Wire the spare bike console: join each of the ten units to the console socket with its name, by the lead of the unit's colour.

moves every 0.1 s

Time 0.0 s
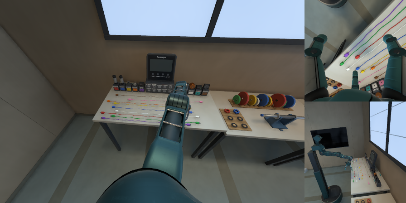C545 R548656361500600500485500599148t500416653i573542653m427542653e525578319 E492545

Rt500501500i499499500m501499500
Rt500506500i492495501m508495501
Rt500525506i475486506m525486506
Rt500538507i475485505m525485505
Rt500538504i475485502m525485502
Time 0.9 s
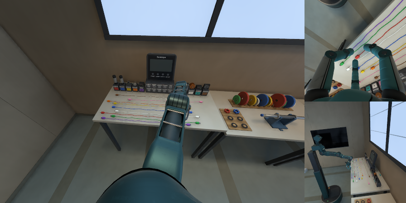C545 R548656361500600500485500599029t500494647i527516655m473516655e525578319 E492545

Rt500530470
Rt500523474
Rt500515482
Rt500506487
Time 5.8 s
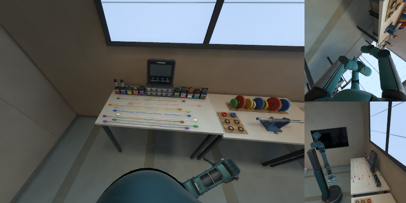C545 R616687283571567519566426515037t500530606i522513653m478513653e525646250 E492545

Re498491499
hold
hold
hold
hold
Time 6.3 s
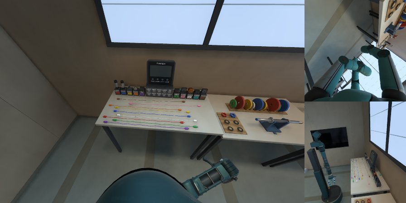C545 R615689283571567519566426515037t500530607i522513653m478513653e525646250 E492545

hold
B504500501
B511500502
B519500504
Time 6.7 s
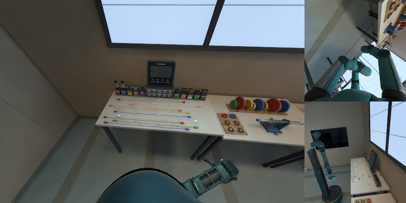C545 R615689283571567519566426515037t500530606i522513653m478513653e525646250 E492545

B527500506
B535500508
R499500503 B543500509
B549501510
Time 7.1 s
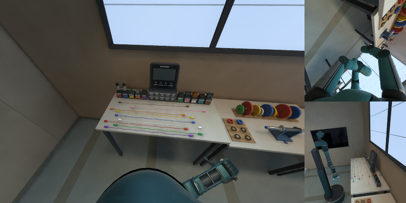C545 R615689283571567519566426515037t500530606i522513653m478513653e525646248 E492545

B554501512
B559501511
B564501511
B568501513
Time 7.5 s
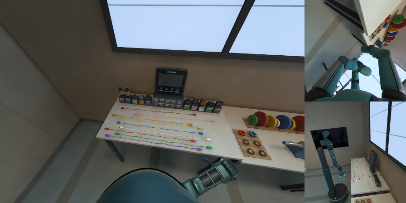C545 R615689283571567519566426515037t500530607i522513653m478513653e526646247 E492545

B570501514
B571501514
B571501514
B570501514
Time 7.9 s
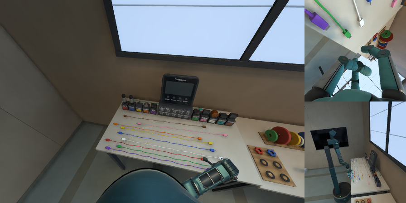C545 R615689283571567519566426515037t500530606i522513653m478513653e526646246 E492545

B569501513
B567501513
B563501512
B558501511
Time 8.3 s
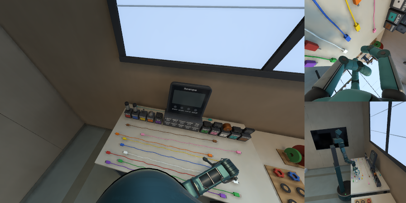C545 R615689282571567519566426515037t500529607i522513653m478513653e526646246 E492545

B553500510
B548500509
B541500509
B534500508
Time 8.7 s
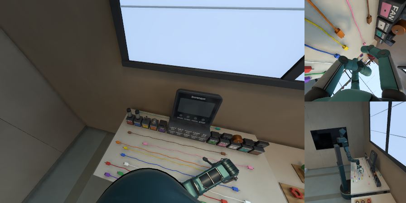C545 R615689282572567519566426515037t500530606i522513653m478513653e525646247 E492545

B526500506
B517500504
B509500502
hold
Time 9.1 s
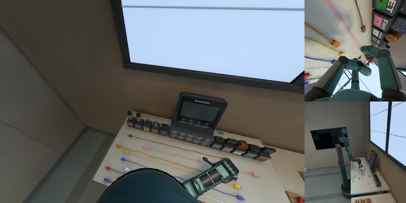C545 R615689282572567519566426515037t500530607i522513653m478513653e525646249 E492545

hold
hold
hold
hold
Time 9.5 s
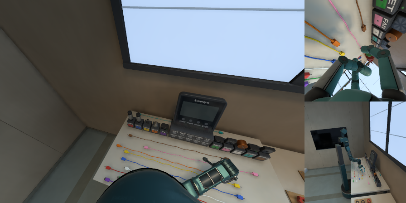C545 R615689283571567519566426515037t500530606i522513653m478513653e525646250 E492545

hold
hold
hold
R506503492500507502500
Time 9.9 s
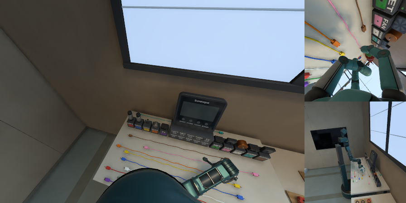C545 R616689283571568518566426514037t500530606i522513653m478513653e525646250 E492545

R513507485500514505500
R516508482499516506500
R516509482499516506500
R516509482499517506500
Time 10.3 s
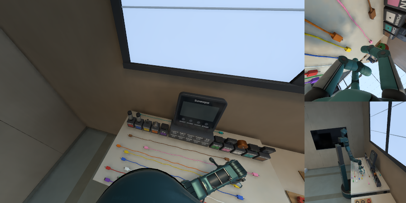C545 R622693274568574501574432498037t500530607i522513653m478513653e532642251 E492545

R516508482500517506500
R516507482500516505500
R515507483500514505500
R509504490499509504500
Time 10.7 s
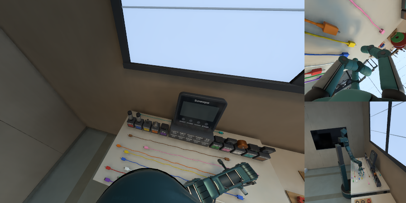C545 R629696266560579486576438481037t500530606i522513653m478513653e543636252 E492545

R503501497
hold
hold
hold
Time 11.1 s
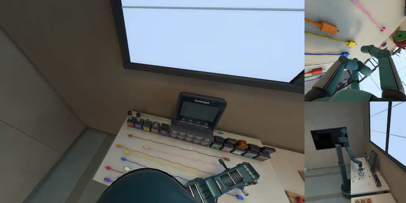C545 R629696266559579485577439481037t500529607i522513653m478513653e545635253 E492545

hold
R502511500
R504522499501501499500
R504525499
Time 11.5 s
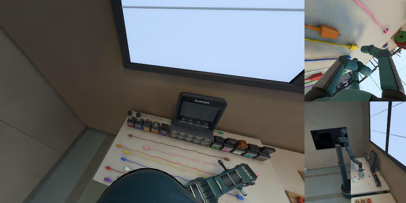C545 R630702266560579485576438480037t500530606i522513653m478513653e546634253 E492545

R502522500
R501517500
R500513500
R499507500
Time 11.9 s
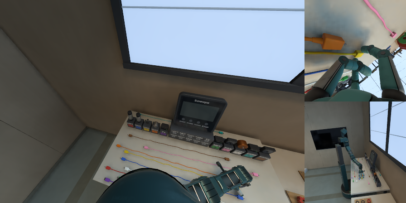C545 R630709266560579485576438480037t500530607i522513653m478513653e549632254 E492545

hold
hold
Ri492495500m508495500
Ri481489492m519489492
Ri479488488m521488488
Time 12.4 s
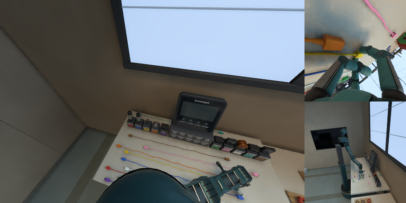C545 R630709266560578485576438480027t500530607i515509652m484509652e549632254 E492545

Ri479488487m521488487
Ri480488486m521488486
hold
hold
